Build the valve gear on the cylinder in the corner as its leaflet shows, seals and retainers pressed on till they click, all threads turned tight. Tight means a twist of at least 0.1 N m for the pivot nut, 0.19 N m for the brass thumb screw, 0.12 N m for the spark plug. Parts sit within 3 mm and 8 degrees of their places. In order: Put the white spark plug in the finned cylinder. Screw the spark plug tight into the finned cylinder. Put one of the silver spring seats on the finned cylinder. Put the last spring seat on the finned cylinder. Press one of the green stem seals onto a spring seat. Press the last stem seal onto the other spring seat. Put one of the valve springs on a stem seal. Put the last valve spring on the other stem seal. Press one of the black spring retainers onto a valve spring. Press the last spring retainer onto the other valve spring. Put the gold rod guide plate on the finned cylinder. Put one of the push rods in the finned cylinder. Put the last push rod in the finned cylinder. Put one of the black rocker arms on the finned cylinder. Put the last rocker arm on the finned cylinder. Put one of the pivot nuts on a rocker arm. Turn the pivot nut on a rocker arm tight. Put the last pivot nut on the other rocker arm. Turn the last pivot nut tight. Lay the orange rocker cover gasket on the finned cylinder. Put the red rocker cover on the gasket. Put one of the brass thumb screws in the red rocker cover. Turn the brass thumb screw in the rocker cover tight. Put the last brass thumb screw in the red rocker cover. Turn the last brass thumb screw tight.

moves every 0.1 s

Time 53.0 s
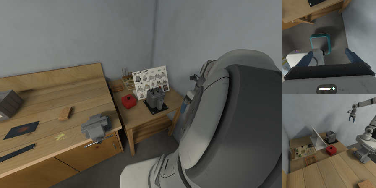C539 R567601332500600500598500519110e518520256

hold
R494500499
R484500498
R472500496
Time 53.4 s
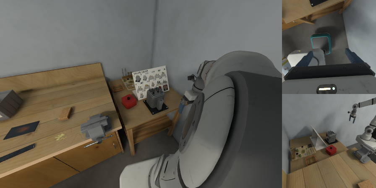C539 R562601332501600500598500519110e517520254

R462500495
R454499494
R448500494
R445500493
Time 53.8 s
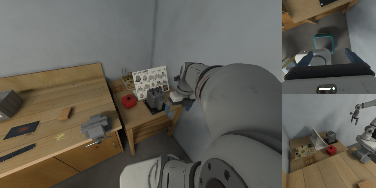C539 R542601330501600500598499519110e517522243

R444500493
R446500493
R451500494
R459500495
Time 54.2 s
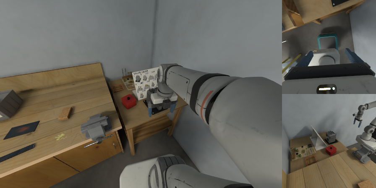C539 R523601327502600500598498519110e526524236

R468500496
R480500498
hold
R498499500
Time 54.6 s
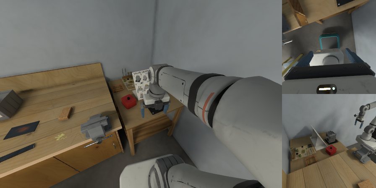C539 R514601326501600500598499519110e531524237

hold
hold
B500500497
B501500490
B501500479
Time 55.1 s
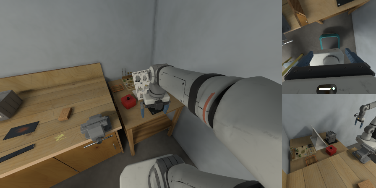C539 R514601326501600500598499519110e531524237

B501500465
B502500452
R501500500 B502500438
B502501427
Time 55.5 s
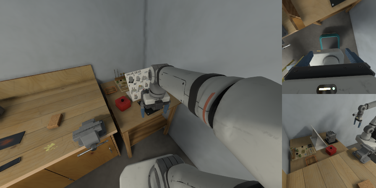C539 R514601326500600500598500519110e531524236

B503501416
R500500500 B504500406
B503502397
B503502389
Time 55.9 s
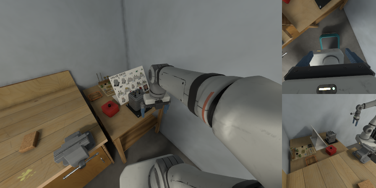C539 R514601327501600500598499519110e531524237

R500499498500501500500 B505501384
B504502381
B502505384
B505501388
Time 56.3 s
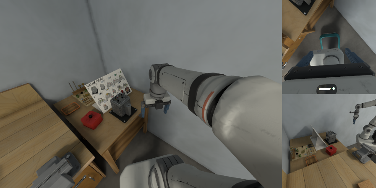C539 R514600327501600500598499518110e532524239

B506501389
R501501502 B503506396
B505503401
B506501407
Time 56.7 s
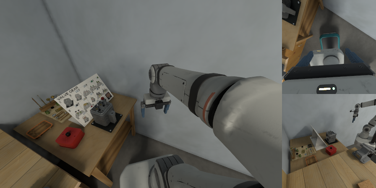C539 R514600327501600500598499518110e532524239

B502506418
R494498493 B502505429
B504502442
B502505450
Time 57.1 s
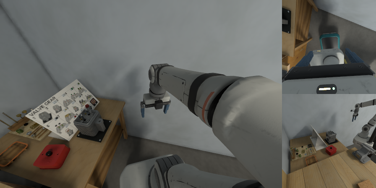C540 R513601326500600499598500518110e530524236

B503505459
R499500498500499500500 B503504472
B504505482
R498500499 B510505489
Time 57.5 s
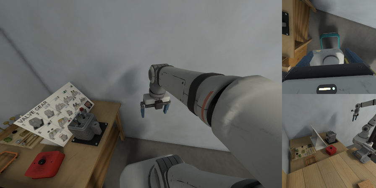C539 R514601327500600499598500519110e531524237

B519505492
B528505492
B536504490
B543503487
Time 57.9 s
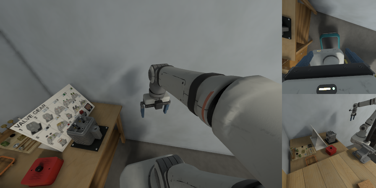C539 R514601327500600500598500519110e531524236

B549503486
B554502486
B556502486
B556501486
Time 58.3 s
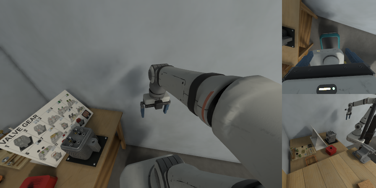C539 R514601326500600499598500519110e531524234

B555500486
B552500486
B547500486
B540499486
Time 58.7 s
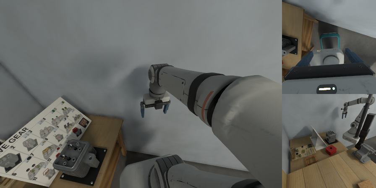C539 R514601326500600499598500519110e531524235

B532499486
B522499486
B512499487
B505498491
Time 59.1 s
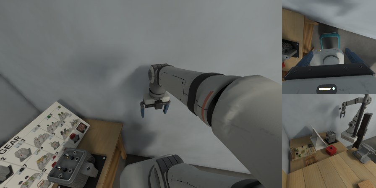C539 R514601326500600499598500519110e531524237

B501498499
B500498510
B501498522
B502498538
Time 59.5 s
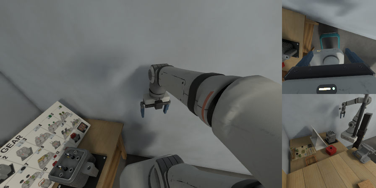C539 R514601326500600499598500519110e531524237

R499500500 B503498551
B503498562
B504497572
B504497583
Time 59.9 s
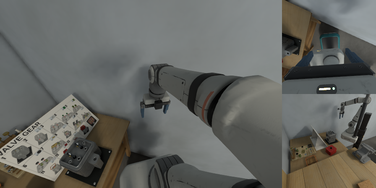C539 R513601326500600499598500519110e531524237

B505497592
R499500500 B505497601
B507497610
R499500500500499500500 B507496619
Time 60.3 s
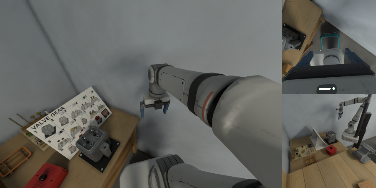C539 R513601326500600499598500519110e531524237

R500500500 B507495624
B507495632
B506494633
B505493633
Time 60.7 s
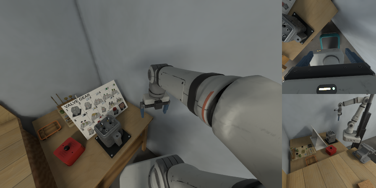C539 R513601326500600499598500520110e530524237

B507495632
B507494629
B506491624
B509493621
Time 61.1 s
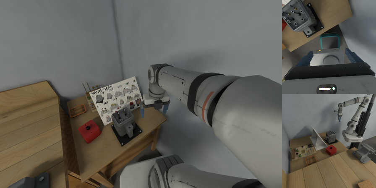C539 R513600327500600500598500520110e529524238

B510493617
B506488605
B508491594
B509492585
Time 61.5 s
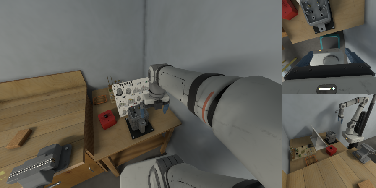C539 R513601327500600500598500520110e530524238

B506488573
R507498497 B507488568
B508489562
B506487553
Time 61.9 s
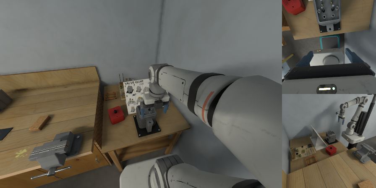C539 R514601326501600499598500520110e532524236

R504500499 B504487545
B503487535
R498501502500501500500
hold
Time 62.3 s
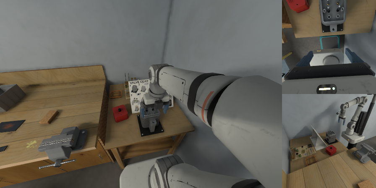C539 R514601327500600499598500519110e530524237

R501499499
hold
hold
hold
